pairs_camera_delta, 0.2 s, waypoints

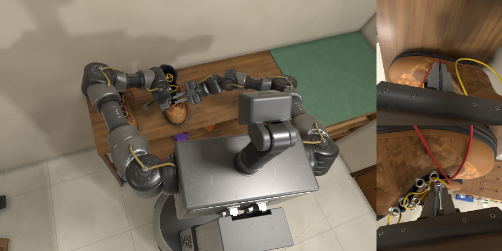R -59 -131 1248, -89 31 34, 33 94 1, 14. L -130 -110 1260, -6 14 99, -33 -94 11, 4. Base. Camera 1196, 10 -42 -90

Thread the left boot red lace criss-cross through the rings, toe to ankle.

R: position x=+0 y=+0 z=+0 | L: position x=+4 y=-1 z=+0 grip=-3 | base forward=+0 left=+0 turn_left=+0.0
